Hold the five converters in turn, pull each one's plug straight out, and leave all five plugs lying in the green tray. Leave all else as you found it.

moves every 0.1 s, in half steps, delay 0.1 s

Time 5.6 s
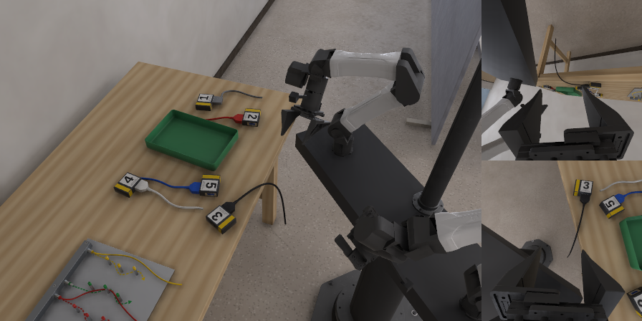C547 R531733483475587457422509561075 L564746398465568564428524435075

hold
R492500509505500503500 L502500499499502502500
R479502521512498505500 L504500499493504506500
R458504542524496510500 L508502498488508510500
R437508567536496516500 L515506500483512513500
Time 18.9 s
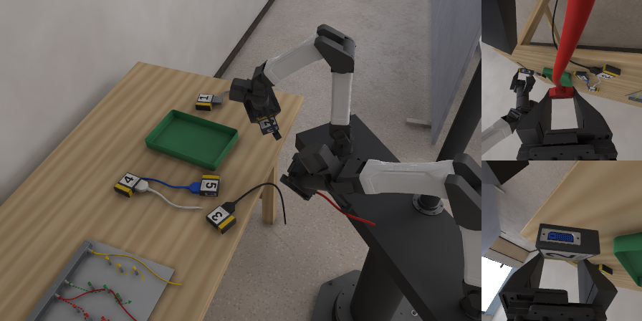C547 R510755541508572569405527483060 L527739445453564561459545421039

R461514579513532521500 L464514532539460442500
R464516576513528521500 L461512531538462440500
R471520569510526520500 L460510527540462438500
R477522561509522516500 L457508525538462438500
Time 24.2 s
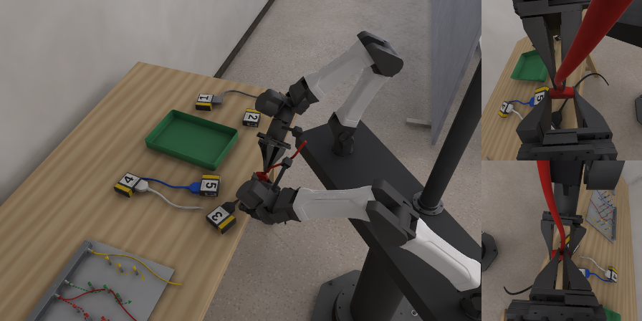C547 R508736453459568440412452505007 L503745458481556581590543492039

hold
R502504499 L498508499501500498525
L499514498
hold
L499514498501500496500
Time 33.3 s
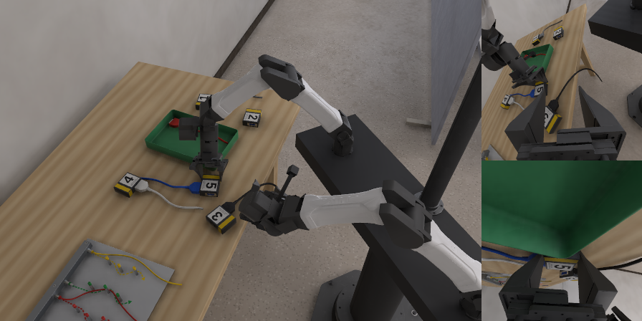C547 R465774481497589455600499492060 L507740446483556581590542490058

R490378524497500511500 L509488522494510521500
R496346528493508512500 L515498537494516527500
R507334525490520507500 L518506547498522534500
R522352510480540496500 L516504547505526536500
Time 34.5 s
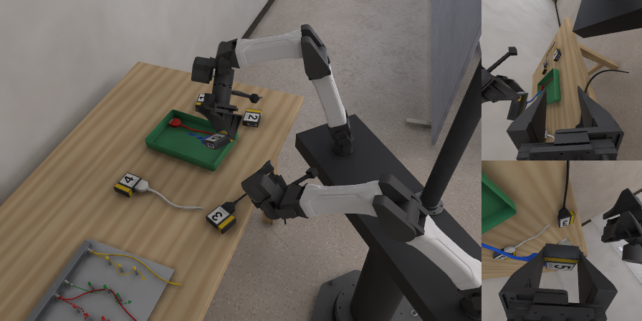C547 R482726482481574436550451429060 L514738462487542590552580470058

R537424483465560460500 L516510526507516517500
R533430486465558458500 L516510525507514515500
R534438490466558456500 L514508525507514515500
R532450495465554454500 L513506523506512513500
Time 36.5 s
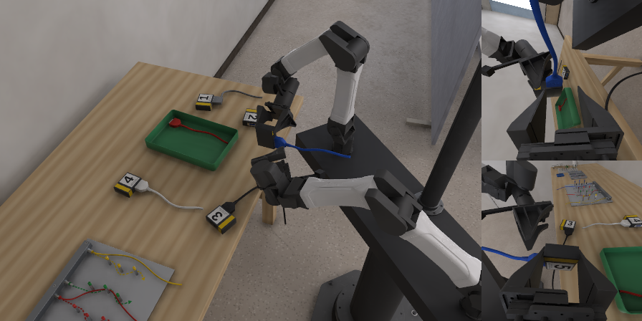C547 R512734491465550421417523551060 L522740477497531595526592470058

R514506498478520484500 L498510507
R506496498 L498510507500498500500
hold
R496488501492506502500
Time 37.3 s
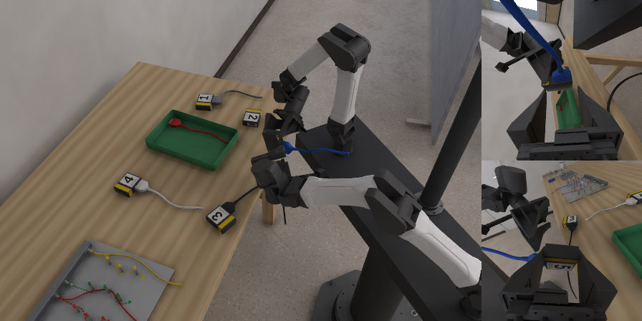C547 R516738491462547420426537556060 L522740477496531595525592471058

L505518532
L506514542
L509512545
L510512541
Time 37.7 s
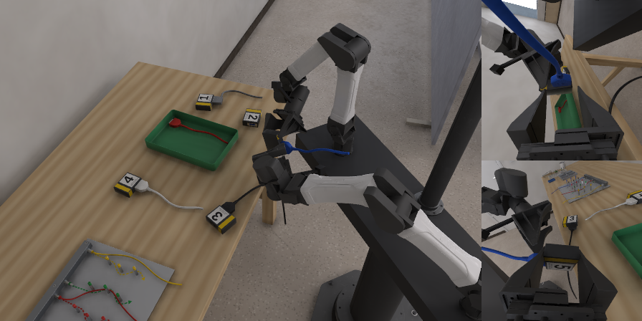C547 R516738491462547420426537556060 L523741483496532595526592471058

L507512531
L504512520
hold
L499514504498498499460
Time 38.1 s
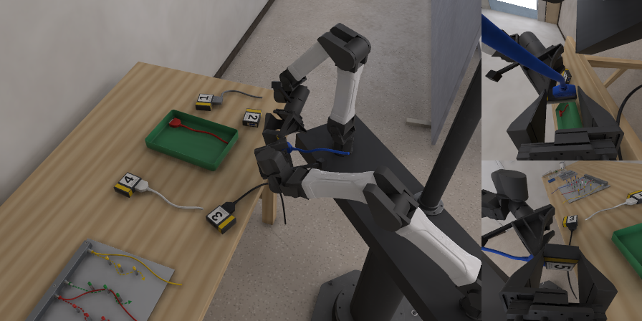C547 R516738491462547420426537556060 L525741488496531595526592471058

L499512504499498498460
L501514504499500496460
R498490499 L502508506499500498490
L502508506499500498490
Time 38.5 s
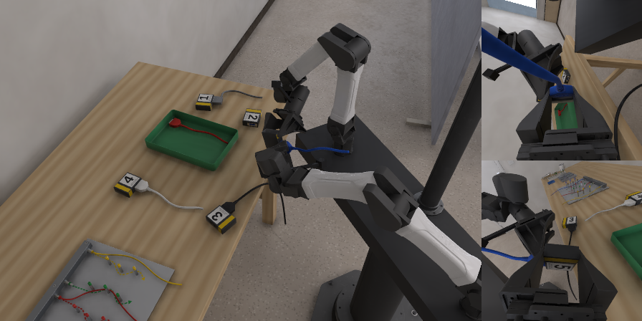C547 R515737491462546420426537557060 L524742488495532595527592470039

L502508506499500498490
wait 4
R486488510500504508500 L518488505503510497500
R473486523507504517500 L533470505509518495500
R462484532513506523500 L547456505513524494500
R452484542518508532500 L559440503515530493500
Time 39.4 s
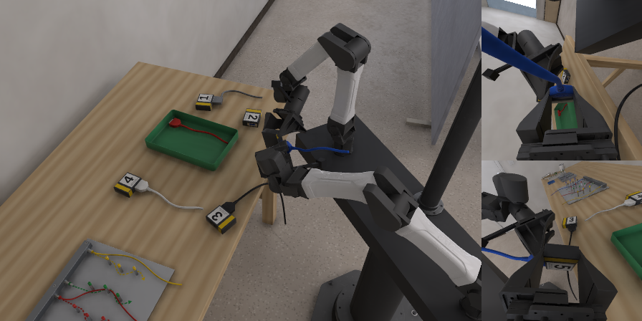C547 R515737492461546420426537557060 L525741488496532595527592470039

R444484550524508539500 L571430501519538492500
R436482559528508546500 L584420502520544490500
R427482568535510552500 L598410498524550489500
R419480577540510557500 L610400496525558486500
R411478585544510564500 L621388493529564485500
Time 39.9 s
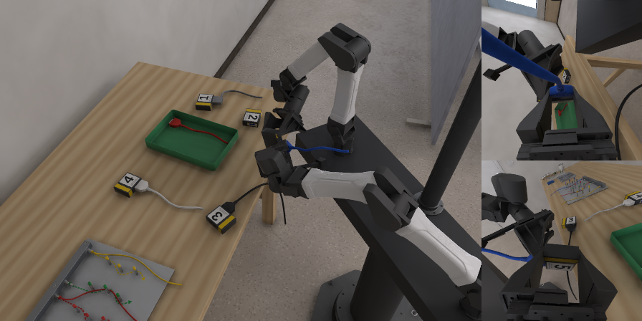C547 R513738494458549423426530560060 L527740487501530595528592471039

R419472579539510559500 L613384495528558488500
R457480538516506533500 L570410496520536496500
hold
hold
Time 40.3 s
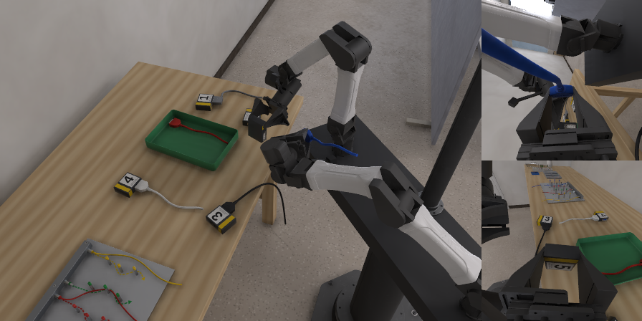C547 R503736504444550435424500565060 L541729487527519595526593474039

hold
hold
R497496497500494506500 L501474496502500501500
R496504493507488508500 L494478495500496500500
R490506488517478514500 L486486494498492499500
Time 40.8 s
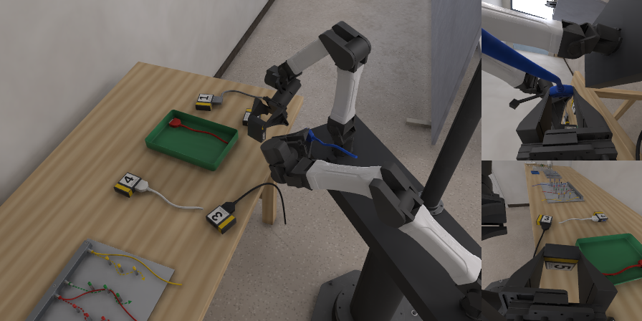C547 R503737503445551434422497562060 L541728487526519595527593474039

R487504483525466522500 L476494489494488495500
R482504480533456532500 L470500484491484490500
R481506479534450538500 L467506481488480489500
R478508475535444542500 L465506481486480489500
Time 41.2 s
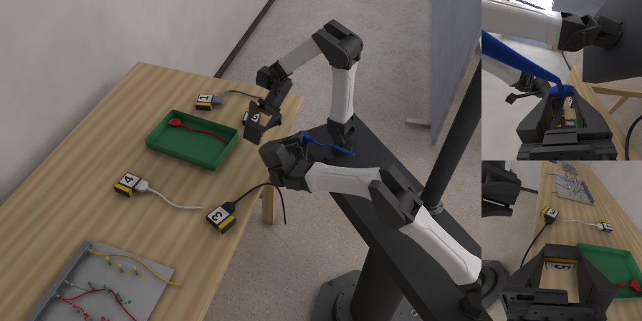C547 R501739500454557432411472536060 L536732485519523595534589471039

R477510473534442542500 L466502483486480489500
R475510472532442545500 L466496483489480491500
R476508470530444545500 L468492483491480492500
R474508468526442546500 L470492482491482492500
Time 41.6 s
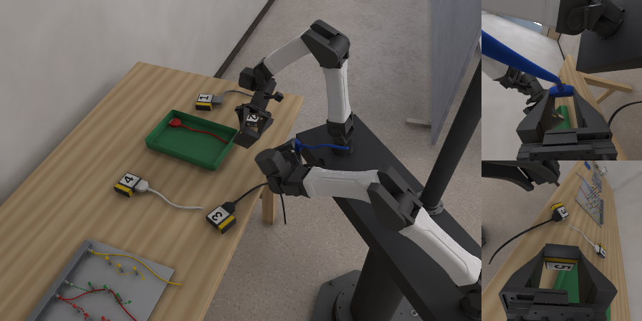C547 R496743494465562429421440487060 L529736482508532595546583468039

R473508466525440547500 L467494481489482493500
R470506463522442546500 L466494479489480493500
R469504459521442548500 L466490479491480492500
R468504455519440549500 L468490478491480492500
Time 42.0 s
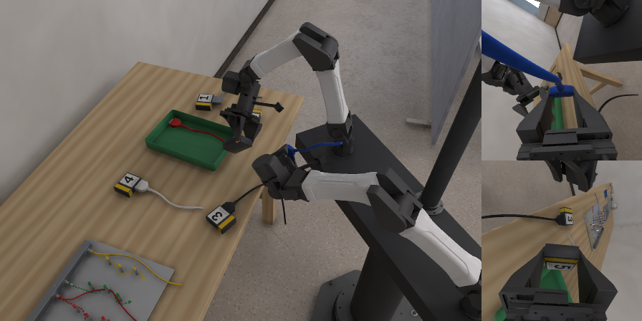C547 R492744488473564428450427454060 L524739479500538592554578468039

R467504453517440549500 L468492478491480492500
R468502449515440550500 L468494478491480492500
R468502449513440550500 L470496478491480490500
R466502450511440551500 L470498476491480490500
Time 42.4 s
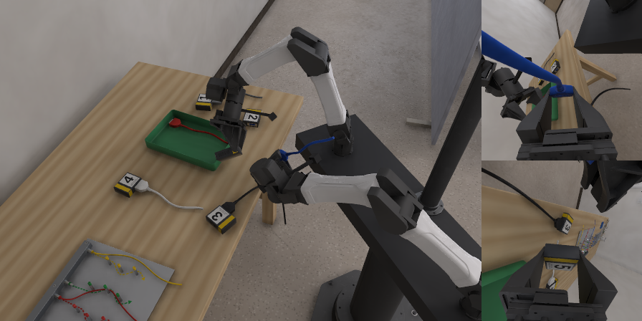C547 R486746479481565426499425434060 L518741475491545589562572470039

R465502452511442551500 L472496475491480492500
R464504457513442550500 L472492477491482492500
R464508465515440550500 L472492477493482492500
R461512476517442549500 L470488478494482493500
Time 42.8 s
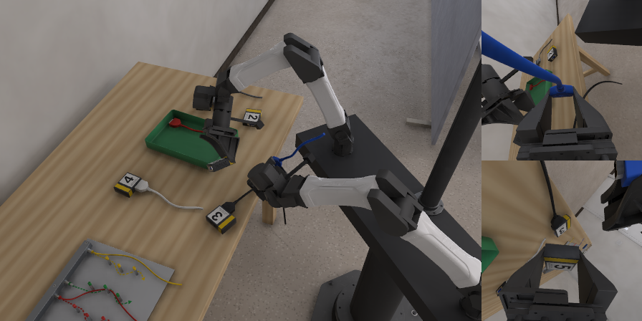C547 R480748472488567427549440437060 L514745471485552584571565473039

R461518487521442550500 L469484480496480495500
R459524502523442549500 L470482482496480495500
R457528515526440546500 L470480482497482497500
R455536530529440541500 L468478483499482496500
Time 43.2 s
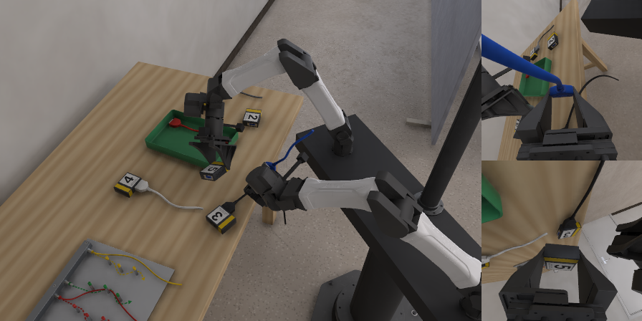C547 R473753473493576435585471457060 L509747468478556580577560479039

R456546542532442538500 L464474486501482498500
R463568543531444533500 L457472490506482498500
R470586532526450524500 L453474491508482500500
R483586512515468514500 L460486491511488501500
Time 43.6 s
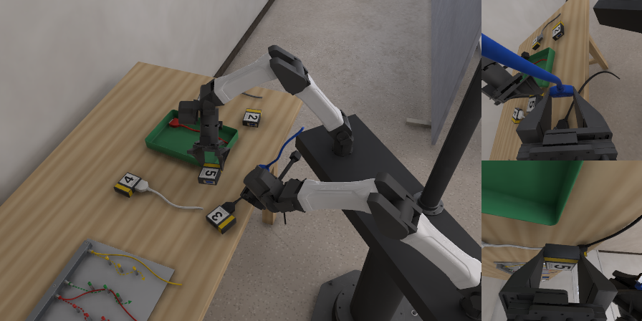C547 R466765481497587450599496488060 L503745466471556578581558489039

R495576497506484507500 L470502492508492500500
R502554491 L481514493505496496500
R502534491 L488514495
R502518493
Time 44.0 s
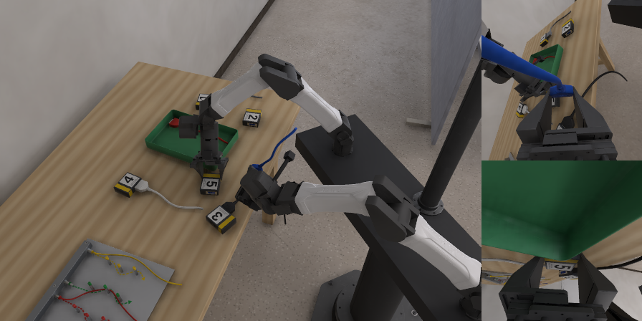C547 R465775481497588453600500494060 L499745464469554578582557493039

R505518494499500498515
R507522496
R510522497501498496500
hold
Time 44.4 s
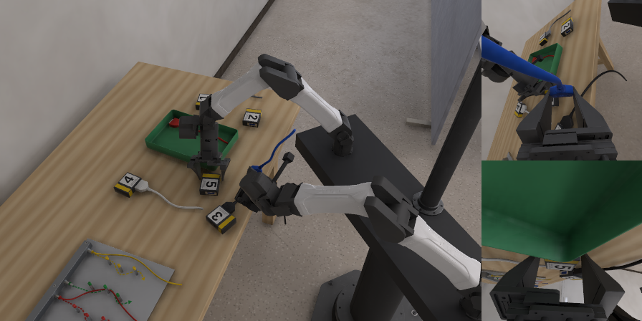C547 R465775481497588453600500494075 L499746464469554578582557493039

hold
R500492500499500498500
R493464506501500502500
R495430512498504501500
R503402518496512499500
R520394517486534489500
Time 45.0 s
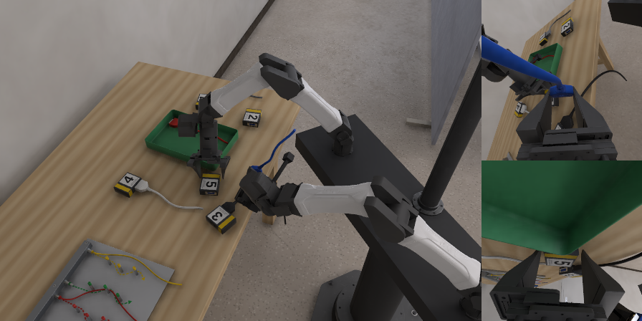C547 R466769483499588453600497492075 L499746464469554578582557493039

R538406509481556479500
R544426499477566471500
R543444491474568470500
R545456484473568466500
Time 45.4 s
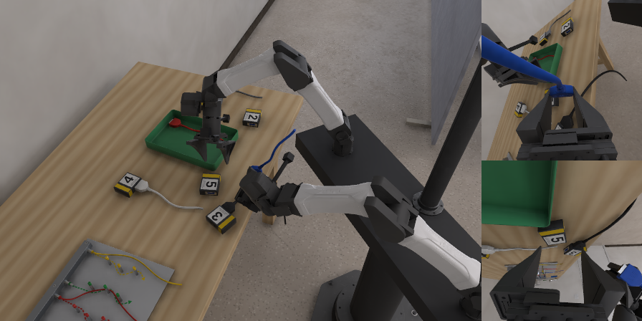C547 R472754484493583444589480459075 L499746464469554578582557493039

R545460482474566464461
R542458481474566462500
R540456480474564462500
R542456479476564461500
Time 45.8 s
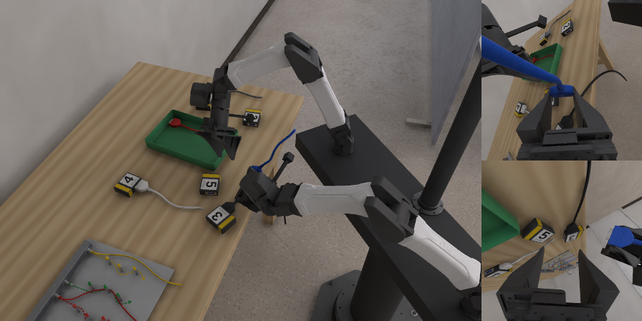C547 R482747480485575435549449429036 L499746464469554578582557493039

R544458478480564462500
R548460479484566461500
R552460484486568460500
R555460490486568460500
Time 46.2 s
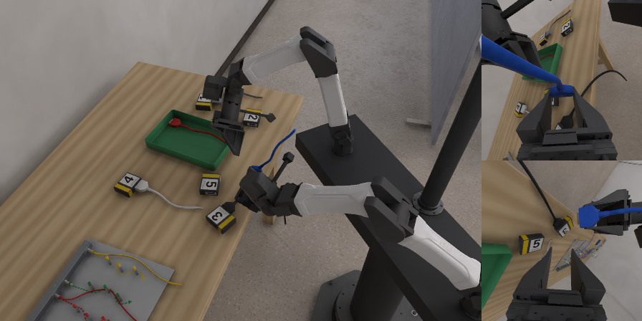C547 R489740476478572435506434425036 L499746464469554578582557493039

R558460493482568462500
R560460490476564463500
R559462488471562461500 L496498499
R555468488467562460500
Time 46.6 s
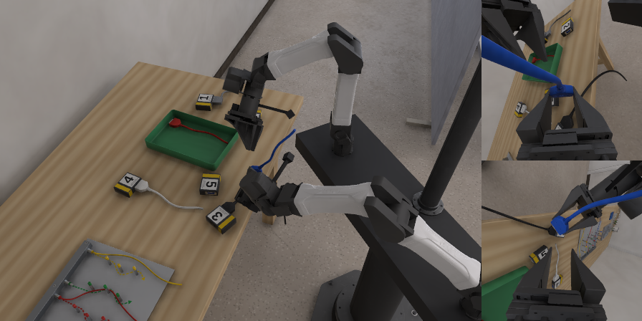C547 R501732474468571437457430442036 L499746464469554578582557493039

R550476487463560461500
R543488483464558463500
R532502474464552465500
R510526464472542471500
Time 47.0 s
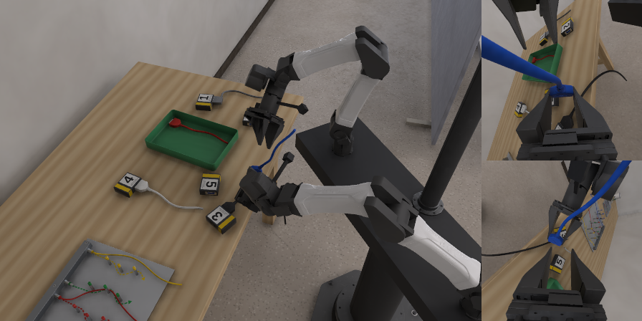C547 R510729470460565436421440488036 L499746464469554578582557493039

R490548453483528478500
R481550449492514488500
R478538456497506497500
R484526469
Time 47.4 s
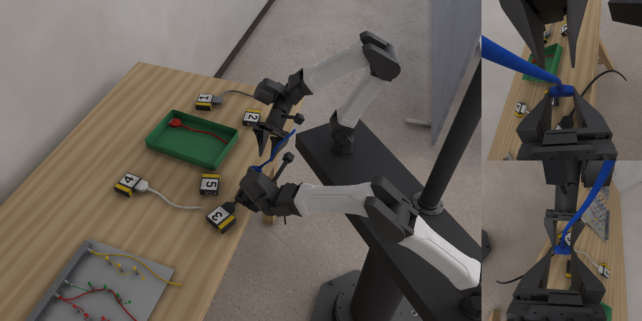C547 R507736463458564436415447503036 L499746464469554578582557493039

R492520481499502498500
hold
R501510498499500498464
hold
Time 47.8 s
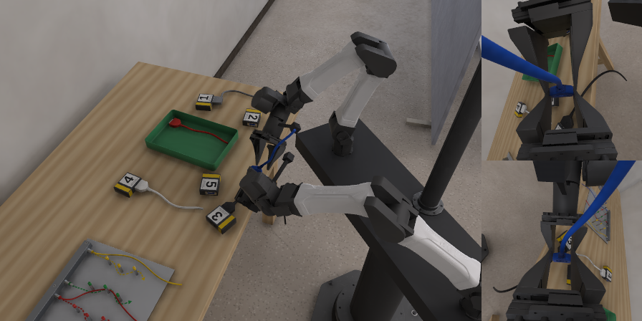C547 R506738459458564436415447504035 L499746464469554578582557493039

hold
hold
hold
hold
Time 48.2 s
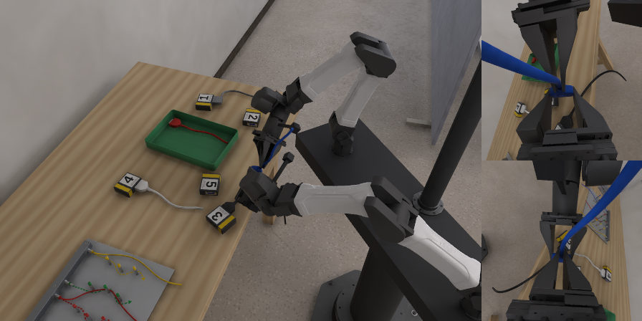C547 R505738459457563436416447504008 L499746464469554578582557493039

L496502499502500499525
L498506499
hold
hold
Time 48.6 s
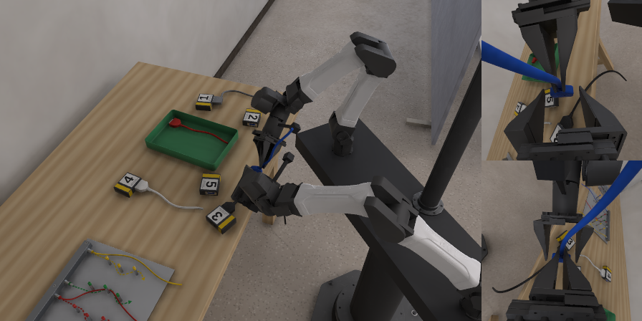C547 R505738459457563436416447504008 L499745464469553579582558493064

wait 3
R502508506499500498500 L507500488
R496508516501498502500 L513490475
R493506540507496508500 L522478462
R488504571517496514500 L520460456
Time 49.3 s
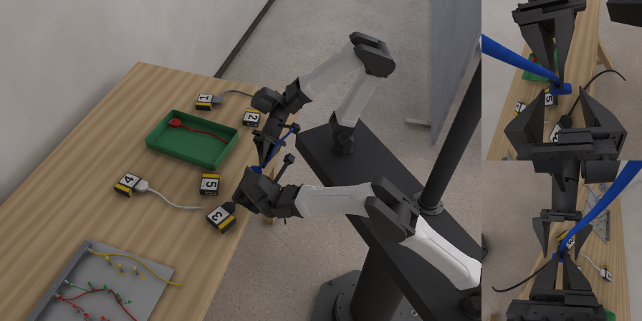C547 R505739461457564436416446503008 L501747462470555578583556493064

R480502600534494521500 L514450462503502503500
R471502617547488525500 L506452473
R445502621556484525500 L505464482
R418504615556484521500 L507478488
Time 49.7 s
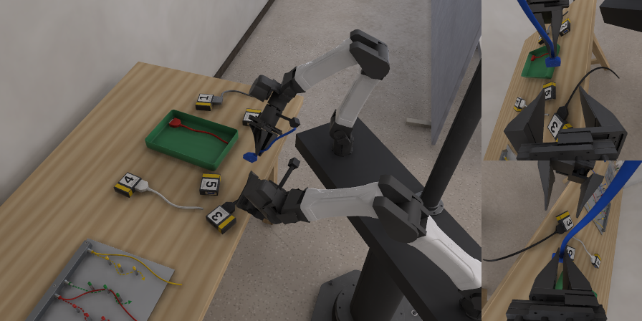C547 R501741481451572451425437483008 L503742455470554578583556493064

R393510603555484517500 L506486492
R383516592552484512500 L504490493500500500500
R374524580549484510500 L502486493
R369530573547484509500 L502484493
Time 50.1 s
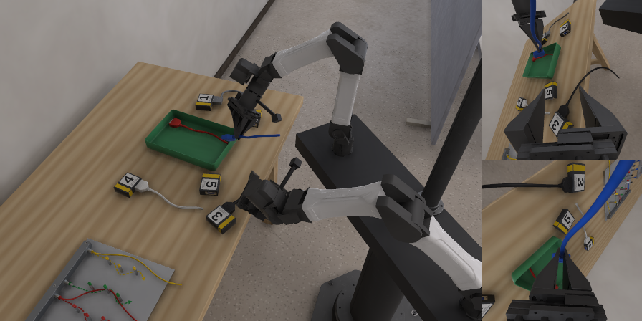C547 R481743500447580472435441452008 L503741454470554578583556493064

R370536566548484508500
R371536564550484506500
R376534567554482505500
R380532572559478501500 L502484493
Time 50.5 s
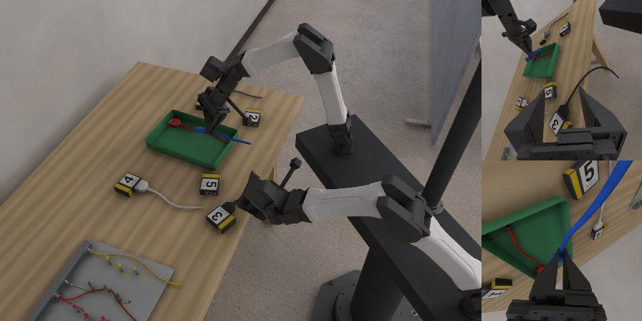C547 R456750514445583494444458428008 L503741454470554578583555493064

R393530580565476495500 L504484493
R403534586568476490500 L506482492
R421558572555482490500 L505482490
R440584549536488493500 L505480488
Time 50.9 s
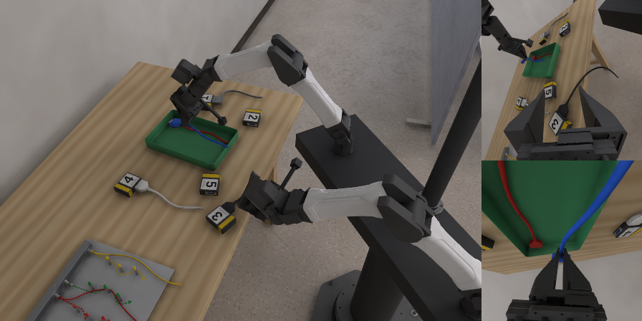C547 R436755530445581522456495410008 L504741454470555578583555493064

R460592527517492495500 L505480488
R473578514508496498500 L505480490503502503500
R479550506
R484526503
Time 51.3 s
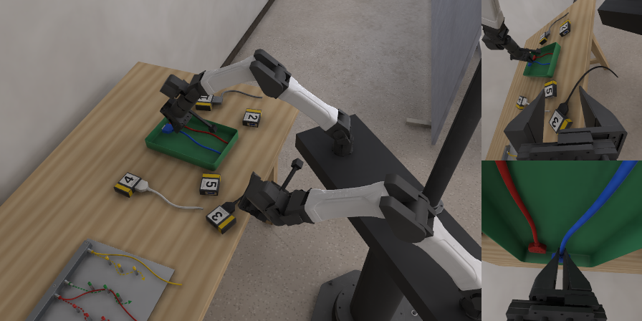C547 R430771536448580529460506409008 L504740452470554579583556493064

R488510502
R490506501503500503517
R494508502502500501500
R499512502
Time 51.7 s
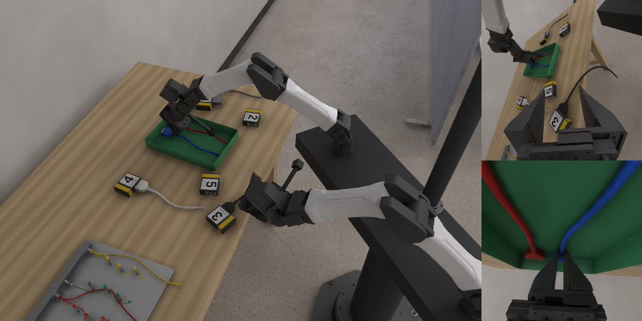C547 R428772536447579529459506409025 L505740452470554579583555493064

R500512500
hold
hold
R506492498 L504482493501502502500
R508466498500500500500 L505482490500502500500
